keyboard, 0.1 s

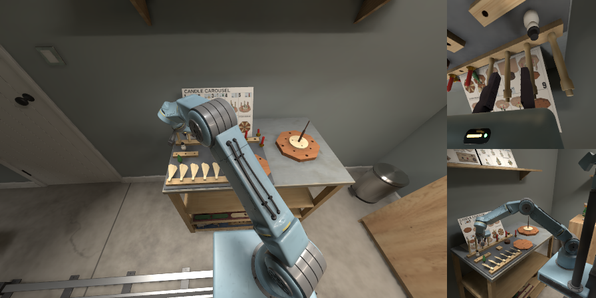R -202 530 601, 9 92 39, -98 1 19, 37. Base. Camera 661, 0 73 68, 100 0 0

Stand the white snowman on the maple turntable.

> a11 f6 s1 i1
